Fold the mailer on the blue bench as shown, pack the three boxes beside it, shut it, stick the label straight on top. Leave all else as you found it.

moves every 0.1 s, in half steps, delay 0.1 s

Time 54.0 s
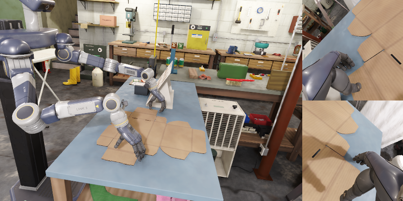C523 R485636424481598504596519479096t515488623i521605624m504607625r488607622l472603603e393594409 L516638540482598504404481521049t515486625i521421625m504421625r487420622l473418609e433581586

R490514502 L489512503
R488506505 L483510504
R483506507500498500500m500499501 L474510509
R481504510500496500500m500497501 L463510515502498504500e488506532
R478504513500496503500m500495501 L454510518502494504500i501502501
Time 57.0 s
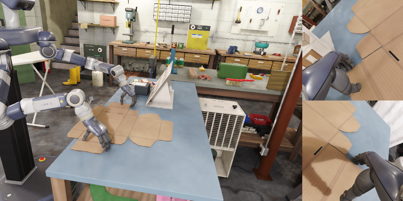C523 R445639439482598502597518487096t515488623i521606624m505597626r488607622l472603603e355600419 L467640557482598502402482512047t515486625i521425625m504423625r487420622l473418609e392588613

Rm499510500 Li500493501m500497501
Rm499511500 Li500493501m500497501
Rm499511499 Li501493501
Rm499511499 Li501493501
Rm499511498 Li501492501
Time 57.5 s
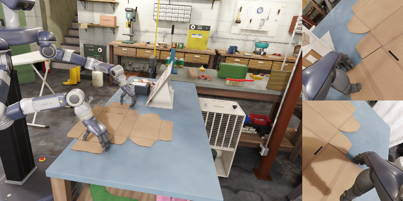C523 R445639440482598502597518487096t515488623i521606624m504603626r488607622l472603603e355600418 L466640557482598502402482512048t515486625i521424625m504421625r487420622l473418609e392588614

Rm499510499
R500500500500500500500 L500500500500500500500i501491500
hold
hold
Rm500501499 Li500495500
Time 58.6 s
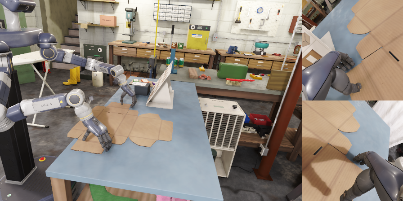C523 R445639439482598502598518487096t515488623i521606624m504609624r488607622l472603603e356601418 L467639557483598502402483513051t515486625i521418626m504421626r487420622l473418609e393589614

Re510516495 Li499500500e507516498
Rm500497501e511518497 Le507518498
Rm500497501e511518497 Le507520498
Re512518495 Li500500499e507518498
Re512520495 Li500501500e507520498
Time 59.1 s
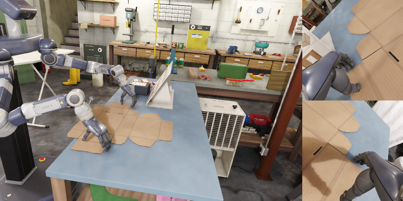C523 R445639439482598502598518487096t515488623i521606624m504607625r488607622l472603603e357606416 L467639557483599502402483513051t515486625i521419626m504421626r487420622l473418609e394594615

Re514520496 Li500501500e508520497
Re514520496 Le508520497
Re513520498 Li500502500e508520497
Rm500499500e513518498 Le507520495
Re513516498 Le507518495
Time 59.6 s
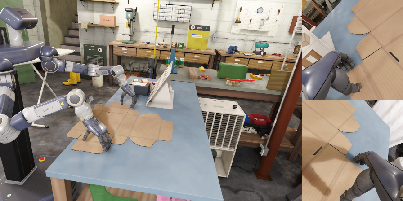C523 R445639439482598502598518487096t515488623i521606624m504606626r488607622l472603603e360612415 L467639557483599502402483513051t515486625i521419625m504421626r487420622l473418609e395600615

Re511516499 Le507516495
Re510514501 Li500502500e505514494
R497500500e508510500 Le505512494
Re508508500 L499502501e504510496
Rm500501500 Le504506496
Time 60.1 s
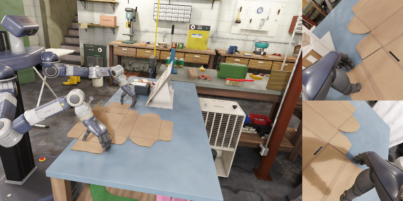C523 R445639439482598502598518487096t515488623i521606624m504606625r488607622l472603603e362616414 L467639557483598502402483512050t515486625i521421625m504421626r487420622l473418609e397604614

L497502500
hold
hold
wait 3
R495504503 L493506502
R490506505 L490510505500502503500
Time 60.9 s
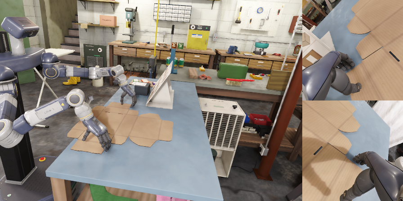C523 R445639439482598502598518487096t515488623i521606624m504606625r488607622l472603603e363616414 L467639557483598502402483512050t515486625i521421625m504421626r487420622l473418609e397605614

R478508515500500503500 L478512515502502504500
R469508526 L466514526502500504500
R462508533m501496501 L458514538
R461508538m501494501 L457514542
R460506539m501493502 L457514542i499503500
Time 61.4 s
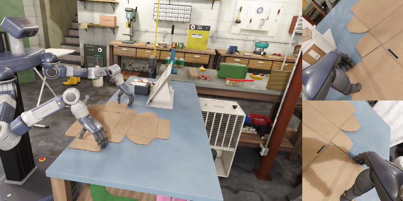C523 R438639445483599502598517487096t515488623i521606624m503611624r488607622l472603603e360619414 L460639562483599502402483513051t515486625i522419625m504421626r487420622l473418609e393607620

R462506536m501493502 L458514538502498507500
R470506527m501493502 L466514529i499504500m500500499
R481506518m501493502 L477512520
R489508509 L485512514
Rm501493502
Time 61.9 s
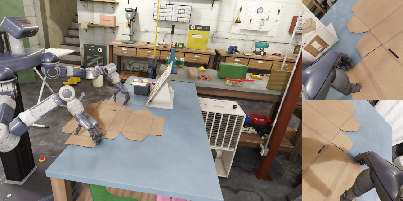C523 R432639451483599502598517487096t515488623i521606624m503608625r488607622l472603603e359622414 L453640569483599502402483513050t515486625i521420625m504421625r487420622l473418609e387610627

Rm502493502 Li499504500m500500501
hold
hold
hold
Li499504500
hold
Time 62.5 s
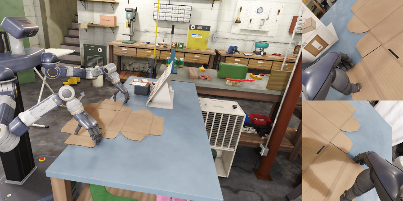C523 R431639451483599502598517487096t515488623i521606624m504606625r488607622l472603603e359622414 L452640569483598502402483513050t515486625i521421625m504421625r487420622l473418609e386610628

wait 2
L496512504m499499500
Li499502501
hold
Rm501495502 Li499501501
hold
R496508504 L495514506
R500508508502498507500m501496502 L496514510502498504500i500499500m501501500 B499499499
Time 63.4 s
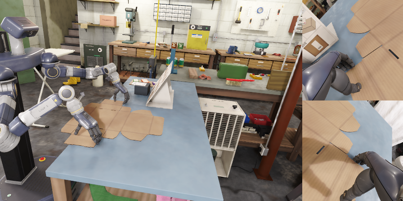C523 R431639451484599502598517487096t515488623i521606624m504606626r488607622l472603603e359622414 L453639569483598502402483513049t515486625i520422626m503420625r487420622l473418609e387610628

R508508512502496507500 L498514517 B497498496
R514508520 L503514524503496505500 B495498494
R520510526502496504500 L503512530503494505500i500499500 B494497491
R526510534502494504500m502496501e531488514 L506512538e492496512 B492495489
R532510539502492504500 L510514543502494504500i499499500 B490494487
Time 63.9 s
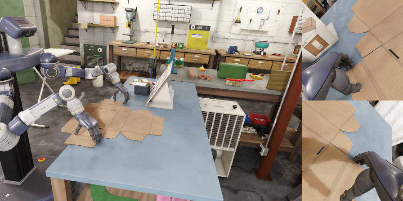C523 R432639452483599502598517487096t515488623i521606624m503605626r488607622l472603603e358621414 L453640569482598502402482513049t515486625i521422625m504421625r487420622l473418609e385610627

R535508542503492505500m503498500 L508512548502492504500 B489494485
R538508547502492507500 L510512552502492504500i499498501 B488493483
R541508550500492506500 L513512555502492504500m499499501 B487493483
R544508550502492504500 L512512556503492505500 B487493482
R544508550502492504500m502498501 L510514557503492505500i499497500m499499500e488496513 B487493482
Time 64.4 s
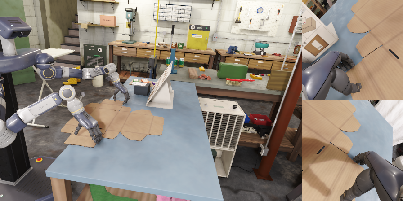C523 R431639452483598502598518487096t515488623i521606624m504606625r488607622l472603603e356617414 L452639569482598501402482513049t515486625i521422625m504421625r487420622l473418609e381610623

R544508550502492504500 L512514556502492504500 B487492482
R541508547502492504500 L512514553502492504500m500499500 B488493483
R536508543500492503500 L511514550503492503500 B489493484
R533508541500492503500m501498501 L511514545502494504500 B490494486
R530508535502494504500e527486527 L508512539502494504500i500498501 B491495488
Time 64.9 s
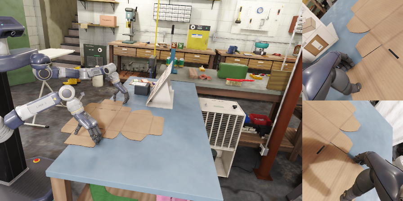C523 R431639451483598502598517487096t515488623i521606624m505606625r488607622l472603603e352613416 L452640569483598502402483513050t515486625i521421625m504421625r487420622l473418609e377610618

R524508530502496504500 L506512532502494504500m501499500 B492496490
R517508523502496504500 L504514528i500498501 B494497492
R511508515m501498501 L502514518502498504500 B497498495
R505508510 L501514511 B499499497
Rm500497501 Lm500501500
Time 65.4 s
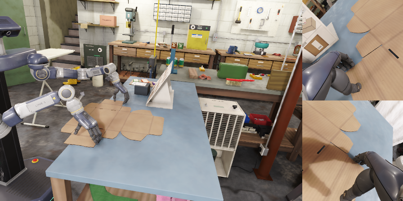C523 R431639452482598502598518487096t515488623i521606624m505607625r488607622l472603603e350611418 L452639569483598502402483513050t515486625i521421625m504420625r487420622l473418609e375610615

hold
hold
Li500496500
Li500495500
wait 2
R500500500500500500500 L500500500500500500500i500495501
hold
Li500495501
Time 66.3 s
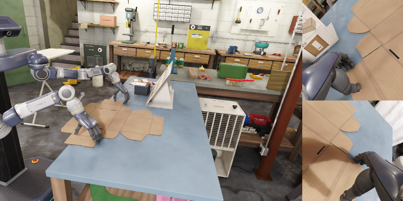C523 R431639452483599502598517487096t515488623i521606624m504605626r488607622l472603603e350611418 L453639569483599501402483513050t515486625i521420626m504421625r487420622l473418609e375610615

hold
hold
Rm501500500 Li499497500
hold
hold
Rm500501500
Li500498499
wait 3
Li500499500
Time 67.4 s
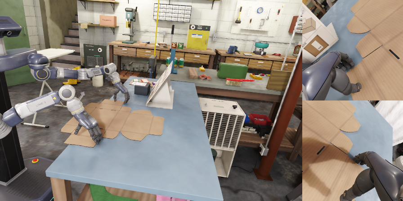C523 R431639452483598502598518487096t515488623i521606624m504606625r488607622l472603603e350610418 L453639569483599502402483513050t515486625i521419625m504421625r487420622l473418609e375610615

Rm500502499
Li500499501
hold
Li500500501
hold
hold
hold
Rm499501501
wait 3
Li500500499
hold
Li500501500
Rm500500499 Li500501500
hold
Li500501500
hold
hold
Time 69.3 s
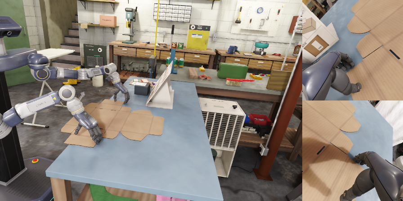C523 R431639452483598502598518487096t515488623i521606624m504606625r488607622l472603603e350611418 L453639569483599502402483513050t515486625i521421625m504421625r487420622l473418609e375610615

hold
Li500502500
Rm500500501
Li500502501
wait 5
Li499500499
hold
hold
hold
hold
Rm500500499
hold
R496500499
R491500495 L494500495i500500501 B502500502
R484500491500502500500 L491500489500502500500 B504501504
R479500487500504500500m500499501 L489502485500504500500 B507502507
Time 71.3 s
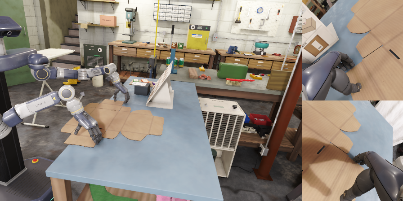C523 R431639452483598502598518487096t515488623i521606624m504607625r488607622l472603603e350611417 L453639569483599502402483513050t515486625i520421625m504421625r487420622l473418609e375610615

R474498484500504500500 L486502480i501501500 B509502508
R466500481500504500500 L483502477501504501500i501500500 B511502510
R462500477501504501500 L480502471501506501500 B512502512
R457500473501506501500 L478502467499506501500 B513503514
R455500473499506501500 L477502466499506501500 B514503514
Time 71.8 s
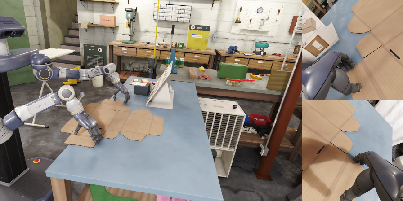C523 R431639452483598502598517487096t515488623i521606624m504606625r488607622l472603603e353614414 L453639569483599502402483513050t515486625i521421626m504421625r487420622l473418609e377611617

R453500474499506501500 L477502466501508501500e504500496 B514503514
R455500473501506501500m499500500 L478502464501508501500e507494495 B514503515
R455500473501506501500e467506474 L477500466499506501500 B514503515
R458500475 L477502469499506501500 B514503514
R462500477499504501500 L480502471 B513503512
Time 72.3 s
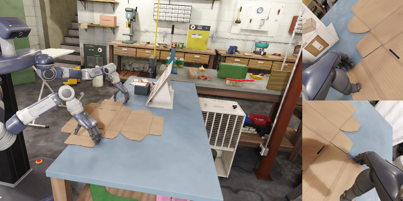C523 R431639452483598503598517487096t515488623i521606624m504607625r488607622l472603603e358617410 L453639569483599502402483513050t515486625i521421626m504421625r487420622l473418609e380611622

R465500479499506501500 L483502474501504501500i500500499 B511502511
R471500482m501500500 L485500478500506500500 B509502509
R476500484501502501500 L486500482 B507502507
R484500491 L491500486499502501500i500499500 B505501505
R490500496500502500500
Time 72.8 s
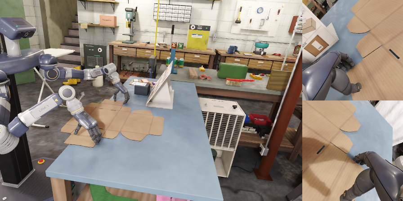C523 R431639451483598502598518487096t515488623i521606624m504606625r488607622l472603603e361620408 L453640569483599502402483513050t515486625i521421625m504421625r487420622l473418609e383612624

R496500499m500501500 Li500499501
Lm499499501
hold
hold
L500500500
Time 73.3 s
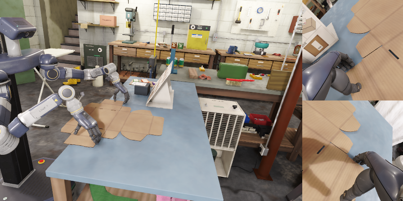C523 R431639452483598502598517487096t515488623i521606624m504607625r488607622l472603603e361620408 L453639569483599501402483513050t515486625i521421625m504421626r487420622l473418609e383612624

Rm499500500
Lm501499500
hold
Rm499499500 Lm501499499
R500492497 L499494499
R503478494 L500484500i500498500
R505462491m501500500 L501472496i500499500
R508452488504502501500 L498464490i500501500m499500501
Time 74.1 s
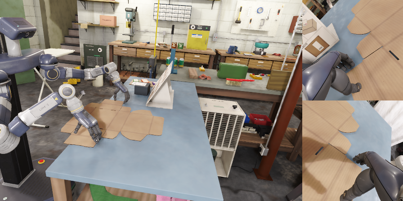C523 R431636451482598502598518487096t515488623i521606624m503606625r488607622l472603603e362619408 L453637569482598501402482513051t515486625i521420626m505420625r487420622l473418609e384611624

R511454488511504502500 L489468474500500497500i500501500
R512464489522506506500 L473484446500500494500
R512476492529508510500 L460496427501500493500e517494483
R511480494532510510500 L456500420501500493500
R511482497532512510500 L456500418498500493500
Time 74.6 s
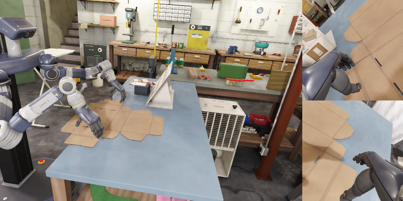C523 R435626449478595521596526485096t515488623i521606624m504606625r488607622l472603603e365615409 L447633556487599502402487513050t515486625i521421626m504420626r487420622l473418609e388608621

R511482497533510511500 L454502416498500493500
R511482497533510511500e506498505 L453502418498500493500e533496460
R510482495532512510500 L454502419498500493500e533492454
R510482495532512510500 L454502419500498494500e536492444
R510484498533510511500 L456502418500498494500e538492437
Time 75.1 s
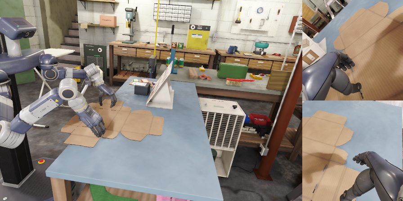C523 R438620449473581552591540486096t515488623i521606624m504606625r488607622l472603603e367615410 L435633533494600500401494513050t515486625i521421626m504420626r487420622l473418609e396607611

R510484498533510511500 L454504419501500493500e536492433
R510484498532510510500 L456504420500500492500e532492432
R510486498532510510500 L462506434
R510492498533510511500 L474512458500500497500
R508498500533510511500 L486520480
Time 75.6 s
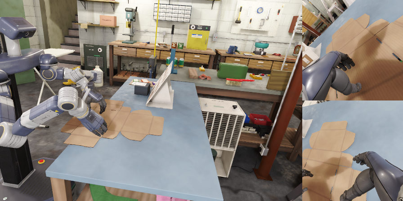C523 R441616449472557577585552492096t515488623i521606624m504606625r488607622l472603603e369616412 L424635512500600500401499512050t515486625i521421626m504420626r487420622l473418609e405605592

R508500500530512511500 L495526493
R510502501530512511500 L497524500498500496500
R509502502532510510500 L497520503497500492500
R507502501533510511500 L495512503498500485500
R508504500533510511500 L492510503499500477500t500499500e499500507
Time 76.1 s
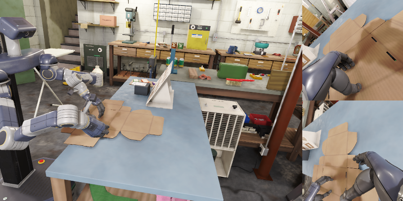C523 R444615449476528593578562502096t515488623i521606624m504606625r488607622l472603603e369622415 L423640510505600499401505512051t515487624i521421626m504421625r487420622l473418609e405608590

R510504501532510510500 L492510503497500473500t500499500e499500504
R510500501529510510500 L492512503498500469500e500504503
R509498502526510510500 L492512503498500466500m501501500e501502499
R506496503522508506500 L492514503497500465500t500498500e501502493
R504498504514504505500 L493514505497500465500
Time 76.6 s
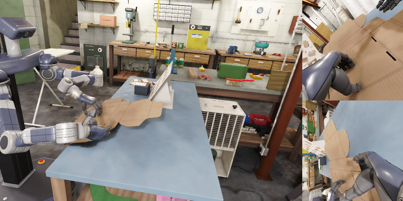C523 R447614449484498599573567513096t515488623i521606624m504606625r488607622l472603603e368629418 L422640510533594496406533511051t515487624i521421626m504420625r487420622l473418609e405607590

R503498505509500502500 L495516503497500468500
R505500518508494500500 L497514503497500473500
R509504541513486498500 L500514503501500484500
R513504560518480498500 L504512501501500493500i500501500
R515504567521478497500
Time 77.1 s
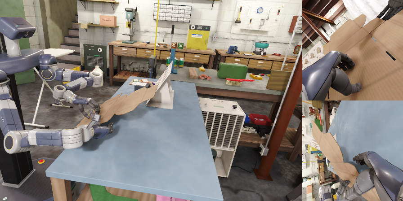C523 R449614455478486596571565526096t515488623i521606624m504606625r488607622l472603603e370630421 L421640510554584493417554510050t515486624i521420626m504420625r487420622l473418609e405608587

R513502563520480499500 L506512503i500502500
R507498552515484498500
R502496540510488498500 Lm500501500
R500496530506492500500
R500496518504496501500 Li500502499m499501500
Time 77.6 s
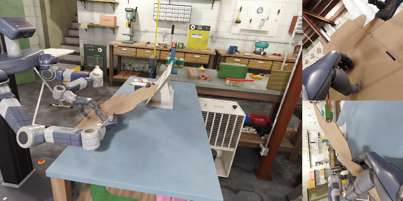C523 R451614469462473589567558546096t515488623i521606624m504606625r488607622l472603603e378629431 L421640510554584492417555510050t515486624i521420626m504421625r487420622l473418609e406608587

R500498508503498500500
Lt501498501
R500498500
Li500499501
hold
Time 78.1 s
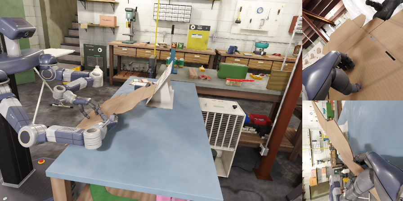C523 R451613471461471587566558548096t515488623i521606624m504606625r488607622l472603603e379629432 L421640510554584492417555511049t514485625i521422625m504420625r487420622l473418609e406608587

Lm500501501
R501502501 Li500499500
hold
R501500501 Lt502499500
hold
Lt502500500
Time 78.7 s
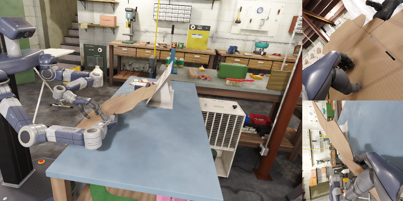C523 R451613471461472588566558548096t515488623i521606624m504606625r488607622l472603603e379629432 L420640510554584492417555511049t515485625i521421625m504421625r487420622l473418609e406608587

hold
Lm501501500
hold
R500502500 L509512502502498504500
R500504500500500494500 L510512501503498511500m500500501
R501506501498500490500 L510512501504498517500e499498510
R501508501496500486500 L513512501503500524500e497494516
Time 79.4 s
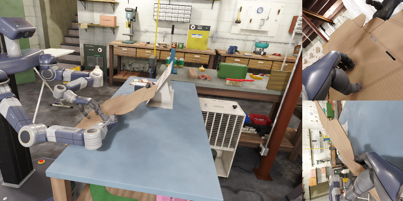C523 R451614471460472588567556548096t515488623i521606624m504606625r488607622l472603603e379629432 L421640510551586493415551511049t515486625i521421625m504421625r487420622l473418609e405608587

R499510501496498483500 L513512501504500528500e495502514
R496510502496498483500 L511514502506498529500e496506510
R495510503495498482500i501495502 L510514501505498531500e498504511
R492510503495496479500 L509514502503500530500t499500499
R489510503494496476500i502492503e495502493 L509516502504500528500i501498501m500497501
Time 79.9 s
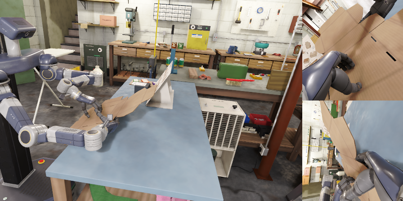C523 R451618471457482588574548546096t515488623i520611622m504607625r488607622l472603603e379629432 L422639510531595496406531511048t516485625i521422625m504423625r487420622l473418609e405607590

R489512503494496476500i502490504 L507518504506500529500t499500500i501497502
R486514504493496475500i502489504 L506520503506500529500m500496502
R485516505493496475500i501488504 L506520503506500529500i501496501
R482516505493496475500 L506520503504500528500m500496501
R480516504493496472500i502490503 L504518501504500528500i500495501
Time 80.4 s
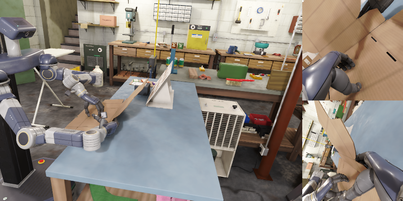C523 R448623471452499588582534545096t515488623i521607623m504606625r488607622l472603603e377631431 L423640510510600498401510512048t515485625i521423626m504422625r487420622l473418609e405607590

R479512503493496469500 L501518501504500522500i500495501
R476504503492498466500 L500516503504500514500i500495501
R472500504491498465500 Li500494500m499496501
R472500504491498465500
R472502504491498465500 Li500494500m499496501
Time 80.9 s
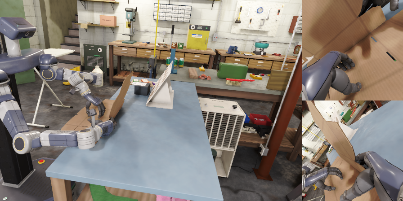C523 R443626472453520586588513545096t515488623i522605624m504606625r488607622l472603603e372638430 L424640510498600499401498512048t515485625i521422626m504421625r487420622l473418609e405608590

R472504504491500468500 Li500494501
R472504504488500471500i500492502e474522493 Li501493501m500496502
R472504504489498474500i500491502
R475506504490498475500
R476508503489500477500i500492502 Lm499496501
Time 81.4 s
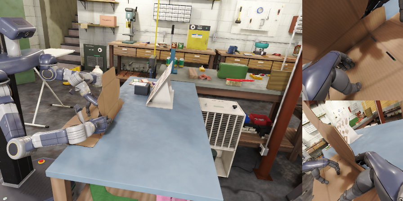C523 R436628472462541583589491545096t515488623i522603625m504606625r488607622l472603603e365644429 L423640510498600500401498512049t515485625i521422626m504421625r487420622l473418609e405608590

R476510503489502479500i499492502 Li500493500
R476510503490502481500i499491502
R479510503492500482500 Li500492500
R485508502494500486500
R489506501495500493500
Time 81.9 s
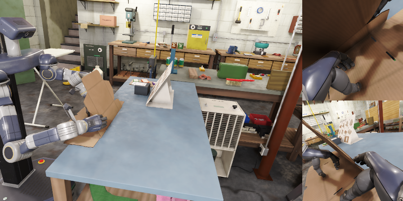C523 R431631473473555579586478545096t515488623i521600626m504606625r488607622l472603603e359650430 L423640510498600500401498513049t515485625i521421625m504420625r487420622l473418609e405608590

Ri499493501
Li501492501
R497502500500500500500i499492501
Ri499492502
Ri500491502
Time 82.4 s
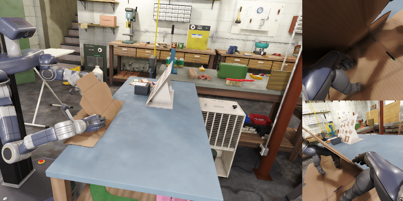C523 R430631473475558578586476546096t515488623i521598626m504606625r488607622l472603603e357651431 L423640510498600500401498513049t515485625i521421625m504420625r487420622l473418609e405608590

R500500500500500503500i500492502 Lm500497502
R504500498503500505500i500495501
R510496498505498510500i500497500
R515492498508498518500i500499500
R521492497510498522500i499500500
